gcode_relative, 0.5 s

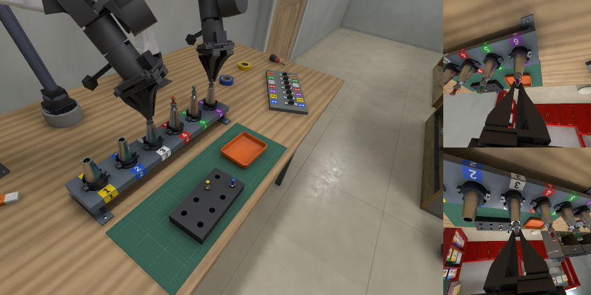R 338 33 147, 50 22 -83, -40 92 0, 9. L 356 274 151, 36 -23 -90, 54 84 0, 10. Camera 686 -269 472, -32 65 -69, 85 52 9

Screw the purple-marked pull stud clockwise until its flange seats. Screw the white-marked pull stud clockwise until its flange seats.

T1 G91 G1 X0.1 Y1.0 Z-0.2 A-0.2 B-0.1 C-39.6 S0.0
T2 G91 G1 X0.9 Y0.6 Z-0.2 A0.0 B-0.2 C-43.0 S0.0
